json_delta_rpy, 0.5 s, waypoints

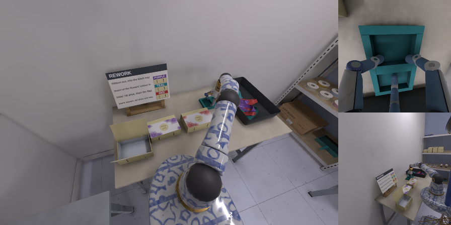R 595 -408 27, 16 1 -99, 85 -51 13, 56, tips 0 -36 147, 31 18 147, -31 18 147. Base. Camera 13 129 774, 60 -18 -78, -29 -96 0

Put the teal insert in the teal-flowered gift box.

{"arm": {"position": {"x": 0.0, "y": 0.0, "z": -6.0}, "rotation": {"roll": -0.1, "pitch": -0.1, "yaw": 0.0}, "grip": 0.26, "thumb": {"thumb_x": 0.0, "thumb_y": 12.6, "thumb_z": -0.2}, "index": {"index_x": -10.0, "index_y": -6.0, "index_z": 0.0}, "middle": {"middle_x": 10.0, "middle_y": -6.0, "middle_z": 0.0}}, "base": {"forward": -0.4, "left": -0.5, "turn_left": 0.0}}
